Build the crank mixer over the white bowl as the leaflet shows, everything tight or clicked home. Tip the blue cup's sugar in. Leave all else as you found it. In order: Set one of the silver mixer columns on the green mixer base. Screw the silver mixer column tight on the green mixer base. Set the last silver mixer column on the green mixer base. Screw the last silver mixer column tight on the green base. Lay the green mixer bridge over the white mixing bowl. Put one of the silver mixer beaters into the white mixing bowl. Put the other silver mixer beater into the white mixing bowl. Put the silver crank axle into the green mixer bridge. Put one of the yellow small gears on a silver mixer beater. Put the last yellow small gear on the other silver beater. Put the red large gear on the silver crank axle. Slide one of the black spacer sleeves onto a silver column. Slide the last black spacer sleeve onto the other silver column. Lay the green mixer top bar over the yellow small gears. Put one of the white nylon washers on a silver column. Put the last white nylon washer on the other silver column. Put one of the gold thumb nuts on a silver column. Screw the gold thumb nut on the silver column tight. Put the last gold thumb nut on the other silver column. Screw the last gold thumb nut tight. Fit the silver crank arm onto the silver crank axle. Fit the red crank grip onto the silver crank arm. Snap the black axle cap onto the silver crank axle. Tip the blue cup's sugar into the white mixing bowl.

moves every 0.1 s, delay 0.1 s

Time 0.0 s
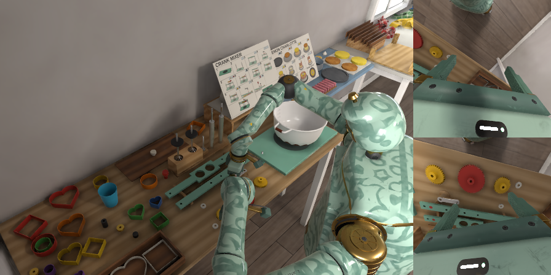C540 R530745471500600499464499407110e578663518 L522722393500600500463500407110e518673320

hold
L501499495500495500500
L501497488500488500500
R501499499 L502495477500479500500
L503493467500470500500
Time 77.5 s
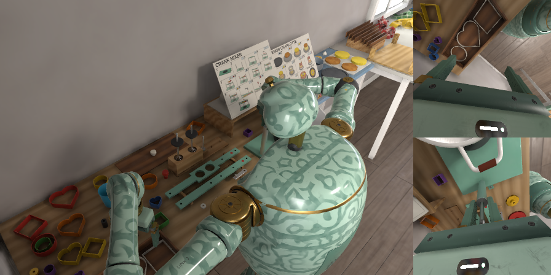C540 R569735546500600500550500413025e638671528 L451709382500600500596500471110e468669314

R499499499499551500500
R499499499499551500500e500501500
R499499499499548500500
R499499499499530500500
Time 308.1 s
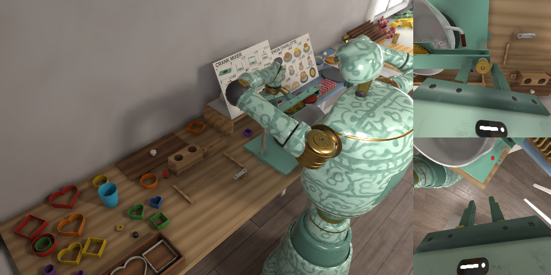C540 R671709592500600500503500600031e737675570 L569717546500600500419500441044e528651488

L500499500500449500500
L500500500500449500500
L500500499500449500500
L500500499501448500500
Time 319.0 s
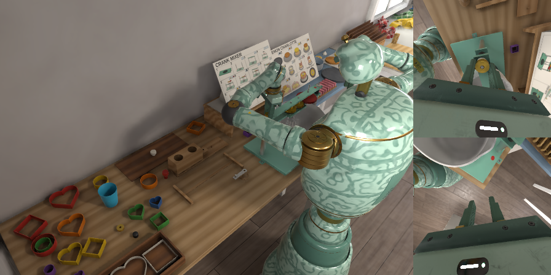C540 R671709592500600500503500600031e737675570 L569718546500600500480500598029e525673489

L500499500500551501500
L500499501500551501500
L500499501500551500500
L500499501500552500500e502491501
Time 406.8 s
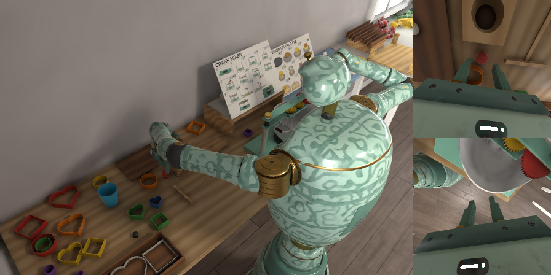C540 R638709559500600500506500600031e703675535 L452765507500600500562500421048e479685445

hold
hold
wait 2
L501508502
L501516504
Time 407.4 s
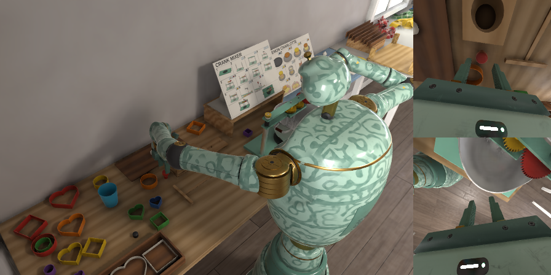C540 R638709559500600500506500600031e703675535 L452765507500600500562500421048e479685445

L501520503
L501518501
L500515499
L500511499
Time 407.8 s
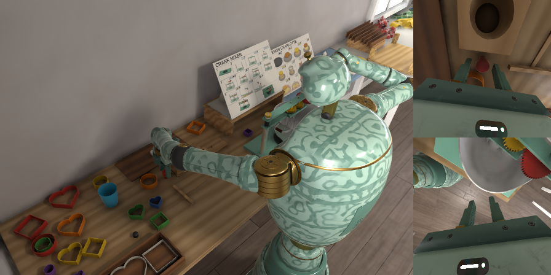C540 R638709559500600500506500600031e703675535 L452773508500600500562500421048e482691448

hold
L500501500
L500500500500500500460
L500500500500500500460
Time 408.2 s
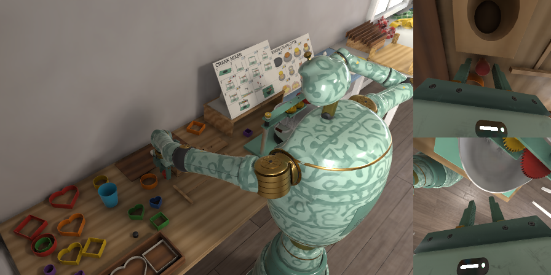C540 R638709559500600500506500600031e703675535 L452775508500600500562500421048e483693449

L501500500500500500467
hold
hold
hold
L500490499
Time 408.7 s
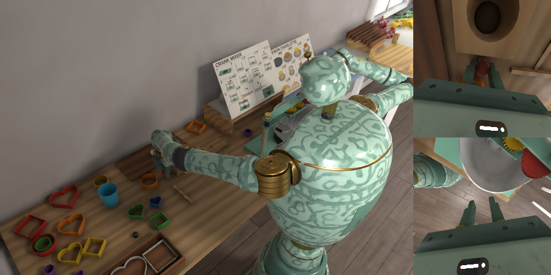C540 R638709559500600500506500600031e703675535 L452776508500600500562500421028e483693449

L499479499
L499465500
L502456500
L506451501500501499500
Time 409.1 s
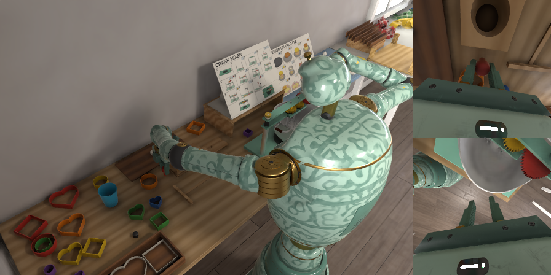C540 R638709559500600500506500600031e703675535 L452767508499600500562500421028e480687446

L513451502500503499500
L527458504500506499500
L539466506500509500500
L545470508499511500500
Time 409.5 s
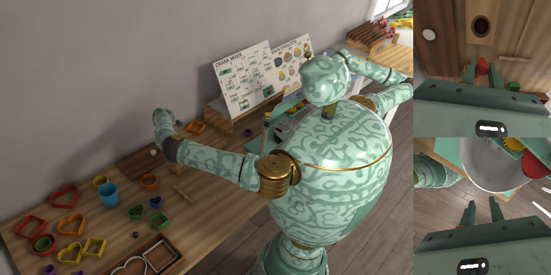C540 R638709559500600500506500600031e703675535 L458747510500600501558501418028e476674441

L546471508499511499500
L546470508500511499500
L546470508500512499500
L547470508499512499500
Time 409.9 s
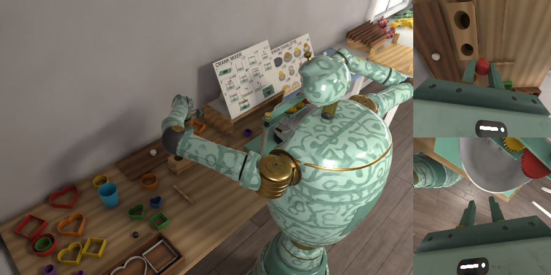C540 R638710559500600500506500600031e703675535 L478734513499600500543501410028e477665442

L546470508499511499500
L546470508500511499500
L546471508500511500500
L546471508500511500500
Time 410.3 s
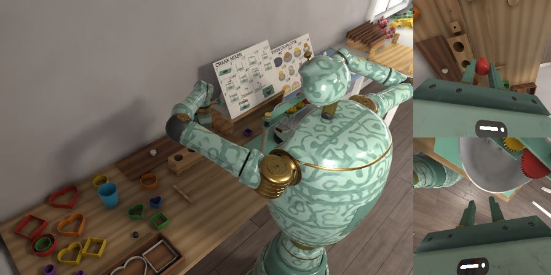C540 R638710559500600500506500600031e703675535 L498721517500600500527500404028e481657447

L546470508500511499500
L545471507500511499500
L544471507500511500500
L541473507500511500500
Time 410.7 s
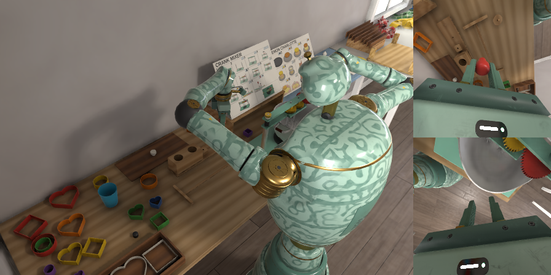C540 R638709559500600500506500600031e703675535 L518708521500600500510500401028e488649455

L537476506500509499500
L527482505500507499500
L517489503500504500500
L508495501
